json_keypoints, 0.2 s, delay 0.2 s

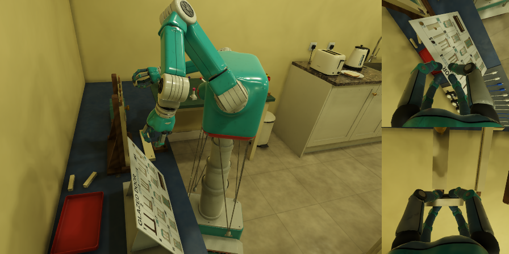R 484 -23 1134, 88 31 -34, -3 78 63, 21, tips 0 -17 122, 18 0 122, 0 18 123, -19 0 122. L 274 441 1139, 30 -15 -94, -81 -56 -16, 19, tips 0 16 123, 17 0 123, 0 -16 123, -17 0 123. Base. Camera 124 1025 1585, 5 -84 -55, -99 -11 7
{"right": {"points": [378.3, -61.0, 1175.1, 485.1, -39.3, 1120.9, 483.8, -7.2, 1146.8], "thumb": [0.0, -16.5, 122.0], "index": [17.8, 0.0, 122.5], "middle": [0.0, 18.2, 122.7], "ring": [-18.8, 0.0, 122.4]}, "left": {"points": [238.6, 459.9, 1252.2, 258.0, 430.5, 1135.8, 290.1, 452.4, 1142.3], "thumb": [0.0, 16.4, 122.9], "index": [16.7, 0.0, 123.1], "middle": [0.0, -16.4, 122.9], "ring": [-16.9, 0.0, 123.0]}, "base": [0.0, 0.0, 0.000]}

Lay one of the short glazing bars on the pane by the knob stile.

{"right": {"points": [394.1, -9.7, 1174.0, 508.1, 26.5, 1157.6, 501.7, 45.1, 1175.2], "thumb": [0.0, -2.5, 115.0], "index": [-4.2, 1.0, 109.5], "middle": [0.0, -5.4, 108.8], "ring": [4.1, 1.0, 109.5]}, "left": {"points": [238.7, 459.7, 1252.3, 258.1, 430.3, 1135.9, 290.1, 452.1, 1142.4], "thumb": [0.0, 16.1, 122.8], "index": [17.6, 0.0, 123.1], "middle": [0.0, -17.1, 123.4], "ring": [-17.0, 0.0, 123.0]}, "base": [0.1, 0.0, 0.000]}
